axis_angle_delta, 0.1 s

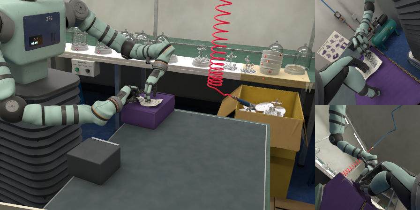R 456 110 924, 16 87 -47, 9 46 88, 6, tips 11 26 104, 17 44 106, 3 46 104. L 492 177 909, 0 0 -100, -8 100 0, 57, tips 13 -4 105, 18 -74 105, 3 -74 104. Base. Camera 1097 -949 1416, -42 82 -39, 88 47 4

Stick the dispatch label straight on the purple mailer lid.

right position: 0.0 -0.1 0.2; gripper: 2.8; thumb: 0.2 -1.1 0.0; index: 0.0 1.2 -0.1; middle: 0.0 1.1 0.1
left position: 0.0 0.1 -0.5; rotation: 0.96 0.27 0.05 1.0; gripper: 5.8; thumb: 0.0 0.0 0.0; index: 0.0 -0.2 0.0; middle: 0.0 -0.1 0.2
base: 0.0 0.0 0.0
